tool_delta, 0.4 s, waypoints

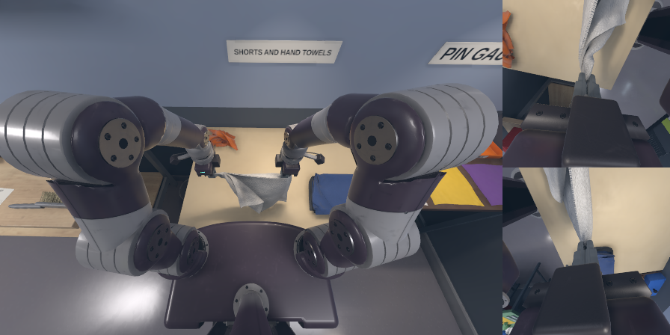R 127 556 321, 0 100 5, 0 -5 100, 4. L -151 557 321, 1 100 6, 0 6 -100, 6. Base. Head 0 58. Camera 1630, 0 85 53, 100 0 0

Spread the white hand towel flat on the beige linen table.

R501544575502500500496 L500456575498500500494 B500500500
